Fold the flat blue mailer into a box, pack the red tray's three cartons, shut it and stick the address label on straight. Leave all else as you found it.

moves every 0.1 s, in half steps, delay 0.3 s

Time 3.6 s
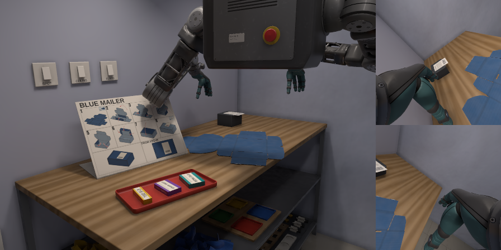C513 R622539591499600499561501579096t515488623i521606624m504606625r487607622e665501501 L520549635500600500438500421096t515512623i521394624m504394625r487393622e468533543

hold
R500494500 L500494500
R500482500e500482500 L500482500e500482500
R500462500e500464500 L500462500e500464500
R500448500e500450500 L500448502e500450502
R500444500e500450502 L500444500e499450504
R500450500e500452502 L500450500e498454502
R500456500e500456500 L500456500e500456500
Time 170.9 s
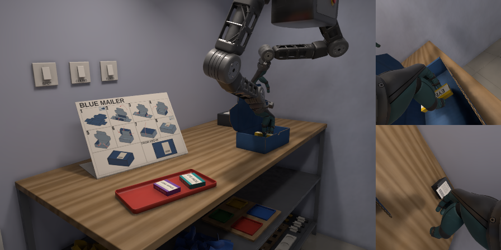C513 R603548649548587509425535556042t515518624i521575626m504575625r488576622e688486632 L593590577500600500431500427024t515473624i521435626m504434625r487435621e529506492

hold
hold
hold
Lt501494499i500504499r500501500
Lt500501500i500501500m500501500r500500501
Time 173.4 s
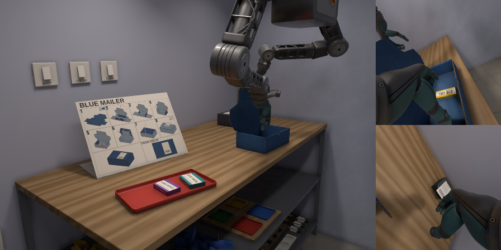C513 R603548649548587509425535556042t515518624i521575626m504575625r488576622e688486632 L587575567503600501462502408094t515508624i521399625m504399625r487398621e532502470

L470498463502460498500
L470498463500460498500
L470498465502458498500
L470498463502458498500
L470500463502458498500
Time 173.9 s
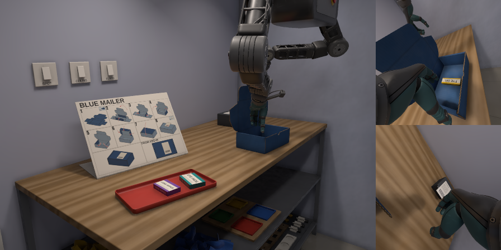C513 R603548649548587509425535556042t515518624i521575626m504575625r488576622e688486632 L579574558505600503497504400094t515508624i521399625m504399625r487398621e543498453

L468498464500458498500e548476466
L470498463500460498500
L468498464502462498500
L465500460502462498500
L463500459502464500500
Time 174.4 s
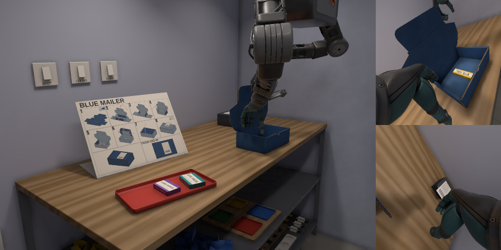C513 R603548649548587509425535556042t515518624i521575626m504575625r488576622e688486632 L571573549506600506533503406094t515508624i521399625m504399625r487398621e556491442

L460500455500466500500
L458502454500470498500
L451504449500474498500
L445506444500478500500e493468475
L436508438500484500500
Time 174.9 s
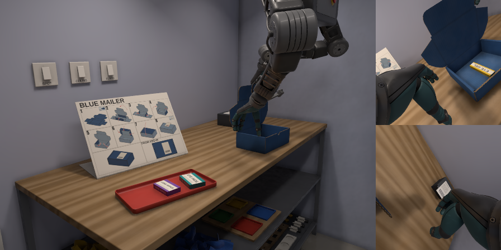C513 R603548649548587509425535556042t515518624i521575626m504575625r488576622e688486632 L562573539506599508561503420094t515508624i521399625m504399625r487398621e566485435

L426510430
L419512423500500500500
L415514417
L413514418500504500500e452452477
L413514418500504500500e459456482
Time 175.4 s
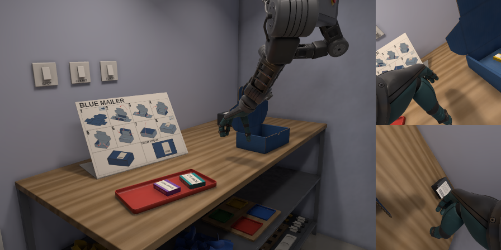C513 R603548649548587509425535556042t515518624i521575626m504575625r488576622e688486632 L546575524506599509571502429094t515508624i521399625m504399625r487398621e563476429

L414514420500504502500e470462486
L414514420500504500500e488472490
L413514418500504500500e499484494
L413514418500504500500
L415514417
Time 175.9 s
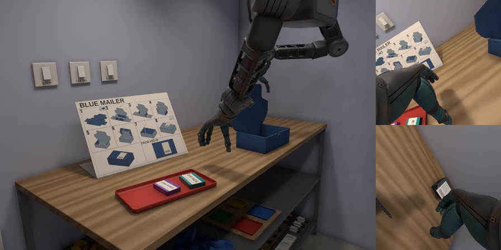C513 R603548649548587509425535556042t515518624i521575626m504575625r488576622e688486632 L525579503506599509568503427094t515508624i521399625m504399625r487398621e552464424

L415514417498504500500
L413514418498504500500
L413514418500504502500
L416514421500504502500
L423514426
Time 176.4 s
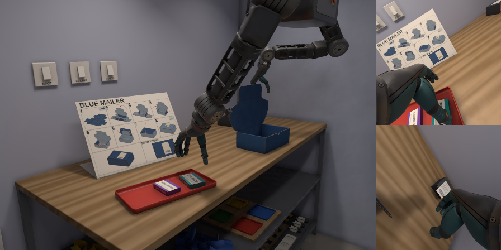C513 R603548649548587509425535556042t515518624i521575626m504575625r488576622e688486632 L504583483507599509566502424094t515508624i521399625m504399625r487398621e552463423

L437510442498502500500e479522515
L462506463e488518511
L487504484500502500500
hold
L498500500500500500500
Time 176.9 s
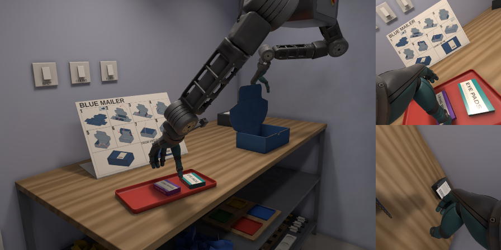C513 R603548649548587509425535556042t515518624i521575626m504575625r488576622e688486632 L485586465506599509563503423094t515508624i521399625m504399625r487398621e549469426

hold
hold
L504524497
L507548494
L507554496
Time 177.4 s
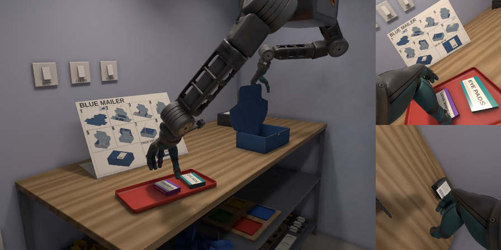C513 R603548649548587509425535556042t515518624i521575626m504575625r488576622e688486632 L484586464507599509563503422094t515508624i521399625m504399625r487398621e548471427

L504542497
L499534496
L500530498
L500518502
L500506500
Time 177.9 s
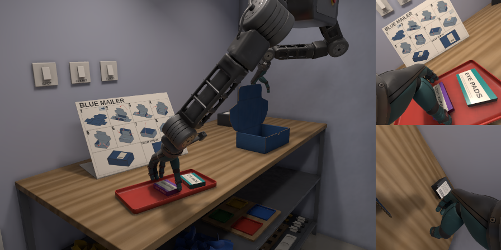C513 R603548649548587509425535556042t515518624i521575626m504575625r488576622e688486632 L485596463506599509563503422094t515508624i521399625m504399625r487398621e549479432

hold
L502502500500498500500t500492501i500506500m500507501r500507500
Lt500486500i500512500m500513500r500513500
Lr500513500
Lt500488500i500509500m500511500r500505500
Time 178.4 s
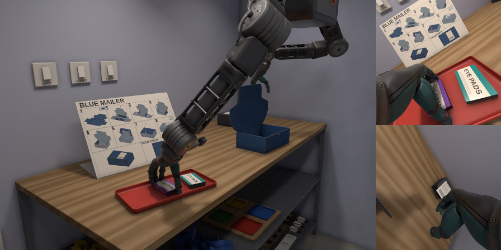C513 R603548649548587509425535556042t515518624i521575626m504575625r488576622e688486632 L485599463506599509563503422094t515507624i521399626m504399625r487398621e548482435

L500502502t500496501i500499500m500499500
Lt500492501i500502500m500499500r500502500
Lt500487501i500504500m501500500
hold
Lt500486501i500506501m500504500
hold
Li500507500
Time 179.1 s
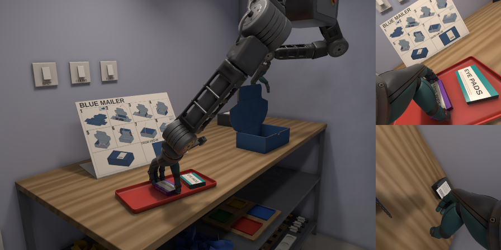C513 R603548649548587509425535556042t515518624i521575626m504575625r488576622e688486632 L485599463507599509564502423077t515500624i521409625m504408625r487409621e548482435

Li500506500
L500484500
L500452500
L503428504
L511426512
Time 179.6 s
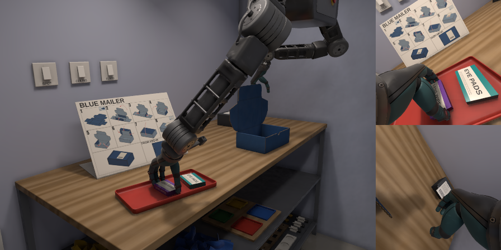C513 R603548649548587509425535556042t515518624i521575626m504575625r488576622e688486632 L485599463507599509564502423076t515500624i521410625m504409625r487409621e548482434

L529442531
L551460551500498500500
L567474568
L577484576500496500500
L580488579
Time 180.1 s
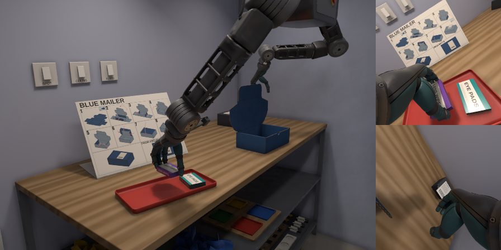C513 R603548649548587509425535556042t515518624i521575626m504575625r488576622e688486632 L488584467506599509564503423075t515499625i521409625m504409625r487409621e550468425

L582488579502496500500
L582488579502496500500
L582488579
L580488581500498500500t499487500r501503500e486502503
L580488579500496500500e485508505
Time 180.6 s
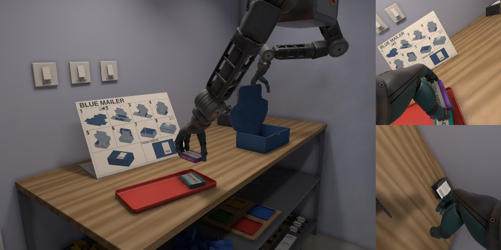C513 R603548649548587509425535556042t515518624i521575626m504575625r488576622e688486632 L508579486506599509566503425075t515499625i521409625m504409625r487409621e553460422

L580488579
L582490579502496498500
L582490581
L582488579500496500500
L582488579500496500500e541550522
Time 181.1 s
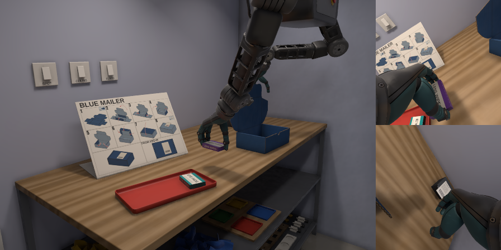C513 R603548649548587509425535556042t515518624i521575626m504575625r488576622e688486632 L528576505506599509569503427075t515499624i521409625m504409625r488409621e551462423

L582488579e548554527
L580488579500498500500e556554531
L582490579500496500500e565556538
L580492581
L579498584
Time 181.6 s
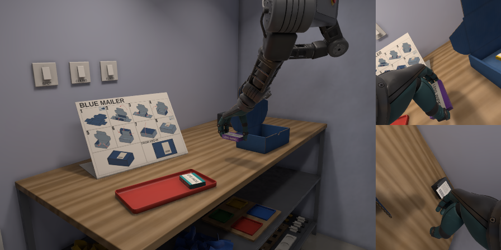C513 R603548649548587509425535556042t515518624i521575626m504575625r488576622e688486632 L548573525505599509571503430075t515499624i521409625m504409625r488409621e560473427

L575500585
L575502587
L573504587e561544569
L573506587500498498500e556540574
L573506587e555536576
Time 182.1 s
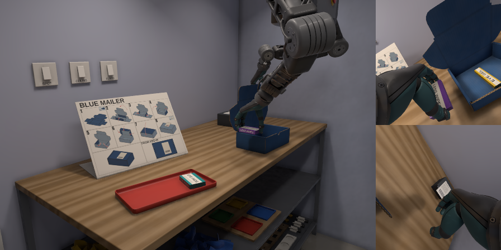C513 R603548649548587509425535556042t515518624i521575626m504575625r488576622e688486632 L568572546505599509572503431075t515499624i521409625m504409625r488409621e578487439

L574506589e537538578
L572506589e521538581
L569506588e523532583
L568506584e534520583
L567506578
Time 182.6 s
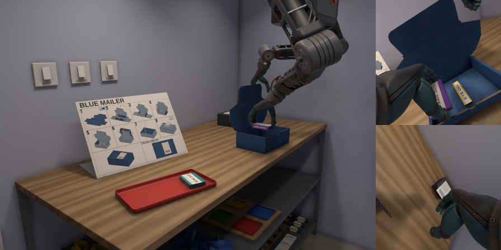C513 R603548649548587509425535556042t515518624i521575626m504575625r488576622e688486632 L586573568505599509573502432075t515499624i521410625m504409625r488409621e592497458

L552504563
L532502538e507510542
L513502516e492510518
hold
hold
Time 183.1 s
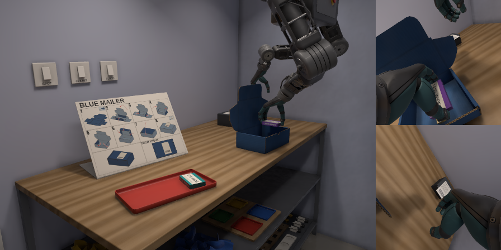C513 R603548649548587510425535556042t515518624i521575626m504575625r488576622e688486632 L601575587505599509573502432075t515499624i521409625m504409625r488409621e599502478

hold
hold
L492520512e487510515
L488542521e464524534
L486562521e451528541
L492570510e449526539
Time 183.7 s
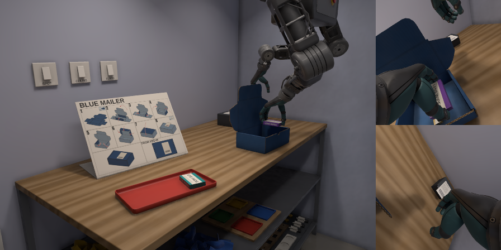C513 R603548649548587509425535556042t515518624i521575626m504575625r488576622e688486632 L602575588506599509573502432075t515499624i521409625m504409625r488409621e598504480

L498574500e456520536
L498566500e457518538
L498552502e468512531
L498540500e475510526
L500522500e487506515
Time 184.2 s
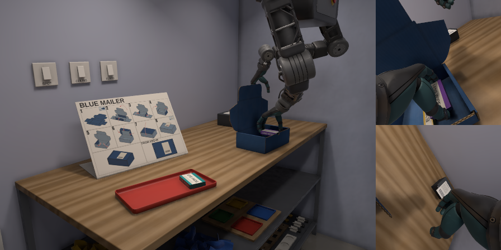C513 R603548649548587509425535556042t515518624i521575626m504575625r488576622e688486632 L601590591505599509573502431075t515499624i521409625m504409625r488409621e588509489

hold
L500500500
hold
hold
L500500500e485504507
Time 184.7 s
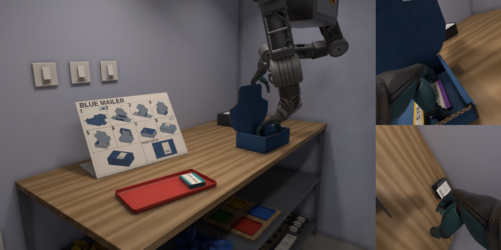C513 R603548649548587509425535556042t515518624i521575626m504575625r488576622e688486632 L600598591506599509573502431075t515499624i521410625m504409625r488409621e582511494

Le459508517
L498500502e438512527
L496500503e432510535
L498500502500500500500e432508539
Le436502544
L498500500500500500500e440498547
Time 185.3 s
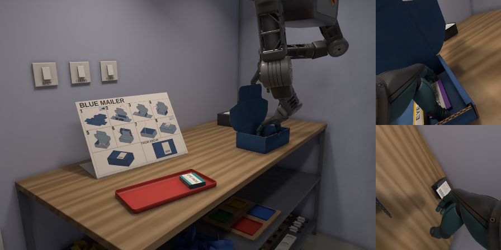C513 R603548649548587509425535556042t515518624i521575626m504575625r488576622e688486632 L601598591506599509573502431075t515499624i521410625m504409625r488409621e575512497

L498498500e443494551
L500498502e448492556
L500498502500500500500e453488559
Le458482562
L500498502e462478565
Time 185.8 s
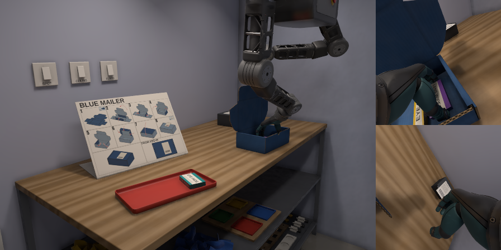C513 R603548649548587509425535556042t515518624i521575626m504575625r488576622e688486632 L600598591505599509573502431075t515499624i521410625m504409625r488409621e560513508

Le469476568
L501498504e475472568
Le482472561
L500500502500500500500
L500500500t501487501i500507501r500503501
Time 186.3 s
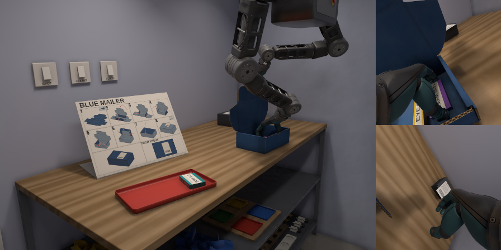C513 R603548649548587509425535556042t515518624i521575626m504575625r488576622e688486632 L600598591505599509573503431075t515499624i521410625m504409625r488409621e550508523

hold
hold
Li500507500r500501500
Lt500490500i500505500
Lt500496500i500502500m500501500
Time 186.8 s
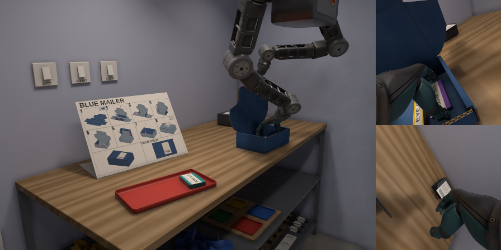C513 R603548649548587509425535556042t515518624i521575626m504575625r488576622e688486632 L600598591505599509573503431075t516499625i521409626m504409625r487409622e547505531

Lt500501500i500499500m500499500r500499500
Lt500503500i500497500m500497500r500497500
Lt500504500i500495500m500495500r500495500
Lt500505500i500494500m500494500r500494500
Lt500503500i500496500r500495500
hold
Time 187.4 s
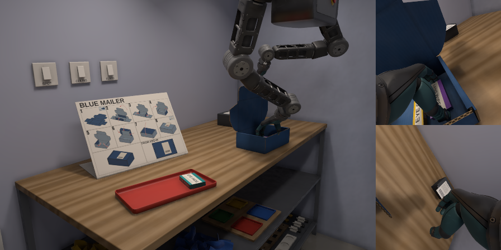C513 R603548649548587509425535556042t515518624i521575626m504575625r488576622e688486632 L600598591505599509573503431079t516501624i521408626m504407625r487408622e547505531

L500496500
L502466498t499499500e483504487
L502430498e474510463
L503406495e474516446
L502402489t500503500i500496500m500496500r500497500e476510454
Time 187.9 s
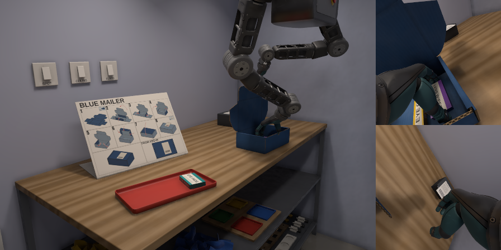C513 R603548649548587509425535556042t515518624i521575626m504575625r488576622e688486632 L601598591505599509573503431089t516506624i521402626m504402625r487401622e547505531

L487422468498500502500e464502463
L464450444497500505500
L443478420495500505500e446500427
L433490412493500506500
L426496409493500506500
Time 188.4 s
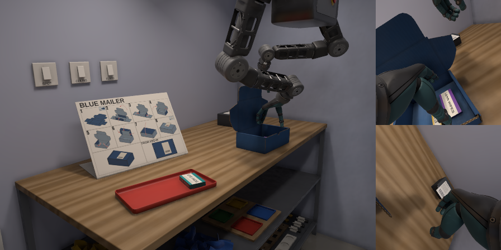C513 R603548649548587509425535556042t515518624i521575626m504575625r488576622e688486632 L599577587505599509573503431095t515508624i521398625m504398625r487398622e540507521

L424496412495500507500
L424496410495500507500e435470432
L426496407493500506500e438464435
L424496412493500506500e439458433
L424498412493500506500e445452430
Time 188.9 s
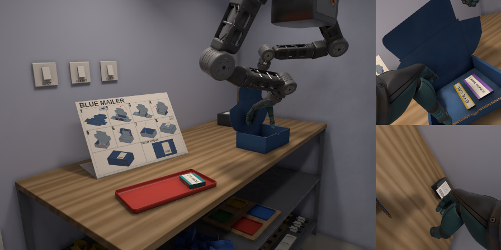C513 R603548649548587509425535556042t515518624i521575626m504575625r488576622e688486632 L582574566500600504572503431096t515508624i521398625m504398625r487398622e525504502

L426502409495502505500e448446429
L422504410497504505500
L422508412496508503500e466436405
L422512412496510503500e480432392
L422516412498512502500e488426392
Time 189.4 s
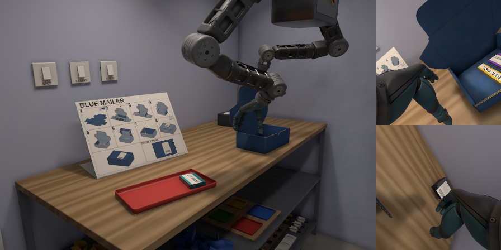C513 R603548649548587509425535556042t515518624i521575626m504575625r488576622e688486632 L563574543496600499572503430096t515508624i521398625m504398625r487398622e510493485

L422516412500514500500
L421518412500514500500e498422413
L421518412500514500500
L422518410500514500500
L421516414500514500500
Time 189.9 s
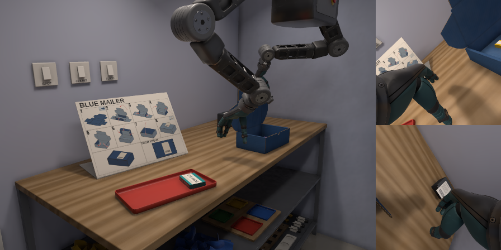C513 R603548649548587509425535556042t515518624i521575626m504575625r488576622e688486632 L543577521495600499564502423096t515508624i521398625m504398625r487398622e505475461

L421518414500514500500
L423518414500514500500
L421518412500514500500
L421518414500514500500
L426516417500512500500
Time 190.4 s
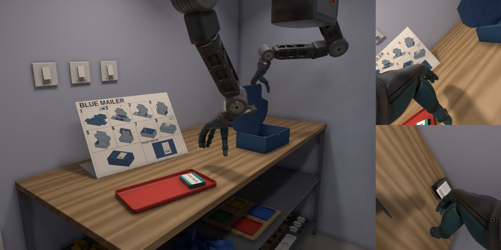C513 R603548649548587509425535556042t515518624i521575626m504575625r488576622e688486632 L524582499494600499554502416096t515508624i521398625m504398625r487398622e506458446

L434516426500512500500
L453510449500508500500
L474506473
L490502492e495500505
hold
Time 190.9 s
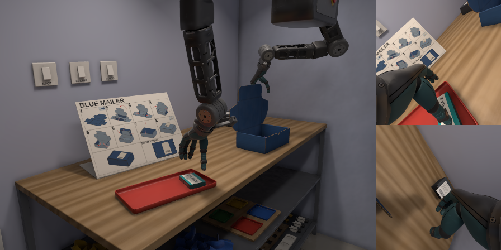C513 R603548649548587509425535556042t515518624i521575626m504575625r488576622e688486632 L506586479494600500545502411096t515508624i521398625m504398625r487398622e508451441

L498500500
hold
L502500500500502500500
hold
hold
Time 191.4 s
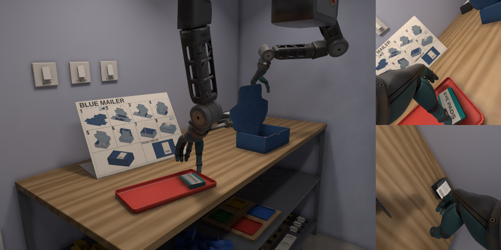C513 R603548649548587509425535556042t515518624i521575626m504575625r488576622e688486632 L503586477495600500544502410096t515508624i521398625m504398625r487398622e507451441

hold
L507524496
L515546493
L518554496e501552522
L510544498
L502536498
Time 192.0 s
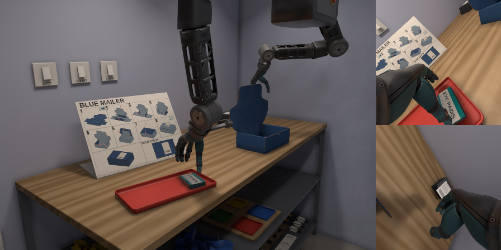C513 R603548649548587509425535556042t515518624i521575626m504575625r488576622e688486632 L504588477494600500543503410096t515508624i521398625m504398625r487398622e507452442

L498530500
L500518502
L500506500
hold
Lt500493500i500503500m500506500r500505500
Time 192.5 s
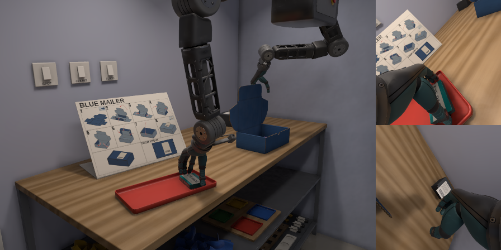C513 R603548649548587509425535556042t515518624i521575626m504575625r488576622e688486632 L506599476495600500543503410096t515508624i521398625m504398625r487398622e507463447

Lt500487500i500510500m500512500r500511500
Lt500487500i500511499m500512500r500511500
Lt500493500i500509499m500505500r500504500
Lt500495501i500498500m501500500r500499500
Lt500491501i500500501m500501500r500501500
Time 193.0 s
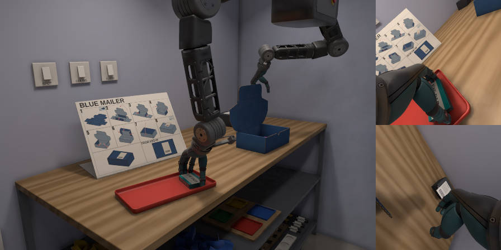C513 R603548649548587509425535556042t515518624i521575626m504575625r488576622e688486632 L506599475495600499543502410083t515503624i521405626m504406625r487406622e507463447

Lt500486501i500503501m500503500r500501500
Li500505501
Lt500485501i500505501m500505500
hold
hold
